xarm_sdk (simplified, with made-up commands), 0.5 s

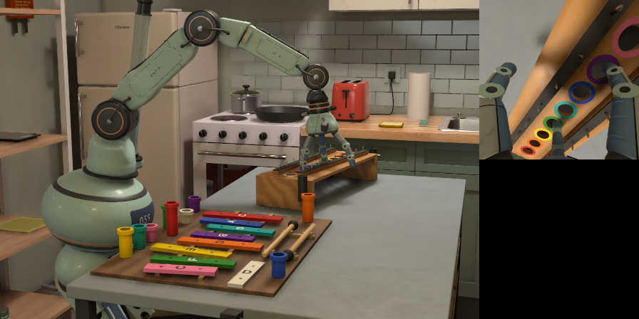R 584 119 94, 15 -2 -99, -97 19 -15, 142, tips 0 -80 147, 70 40 147, -70 35 147. Base. Camera 1011 -1837 483, -33 93 -19, 94 33 -1
arm.set_servo_cartesian([584.0, 119.3, 93.9, -171.5, 0.3, -101.2])
arm.set_gripper_position(850)
arm.move_thumb(0.0, -79.9, 146.6)
arm.move_index(69.6, 39.9, 146.9)
arm.move_middle(-69.6, 35.2, 147.4)
base.move(0.0, 0.0, 0.0)

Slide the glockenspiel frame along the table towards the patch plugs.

arm.set_servo_cartesian([506.3, 119.0, 94.3, -172.0, 0.0, -100.6])
arm.move_thumb(0.0, -80.2, 146.8)
arm.move_index(71.4, 46.1, 144.4)
arm.move_middle(-69.3, 51.2, 143.8)
base.move(0.2, 0.0, 0.0)
